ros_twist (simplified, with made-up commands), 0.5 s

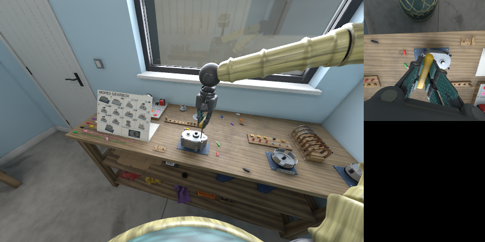R 593 -178 238, 1 1 -100, 65 76 1, 14. Base. Camera 136 -12 619, 78 -10 -62, -13 -99 0

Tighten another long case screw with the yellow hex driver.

twist: {linear: {x: 0.020, y: 0.044, z: 0.008}, angular: {x: -0.02, y: 0.00, z: 2.03}}
gripper: {position: 0.000}
cmd_vel: {linear: {x: 0.000, y: 0.000}, angular: {z: 0.000}}
